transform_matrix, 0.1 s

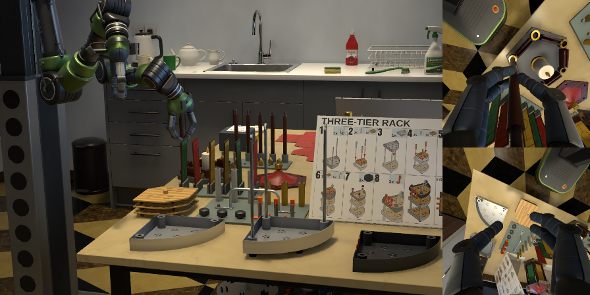R 402 -400 360, 0 0 -100, -49 87 0, 45, tips 0 -31 145, 12 31 147, -12 31 147. L 409 52 142, 5 4 -100, 77 63 6, 2, tips 0 9 144, 12 -10 145, -12 -10 146. Base. Camera 1209 -2120 639, -29 93 -22, 96 29 -2
right matrix: -0.872 -0.489 0.002 0.402 -0.489 0.872 -0.003 -0.400 0.000 -0.004 -1.000 0.360; gripper: 0.045; thumb: 0.000 -0.031 0.145; index: 0.012 0.031 0.147; middle: -0.012 0.031 0.147
left matrix: -0.632 0.773 0.049 0.409 0.775 0.631 0.036 0.052 -0.003 0.061 -0.998 0.142; gripper: 0.002; thumb: 0.000 0.009 0.144; index: 0.012 -0.010 0.145; middle: -0.012 -0.010 0.146
base: 0.000 0.000 0.000

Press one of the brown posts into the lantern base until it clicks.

right thumb: 0.000 -0.032 0.145; index: 0.012 0.030 0.146; middle: -0.012 0.030 0.146
left matrix: -0.632 0.773 0.049 0.409 0.775 0.631 0.036 0.053 -0.003 0.061 -0.998 0.140; gripper: 0.000; thumb: 0.000 0.001 0.140; index: 0.012 -0.004 0.142; middle: -0.012 -0.002 0.143
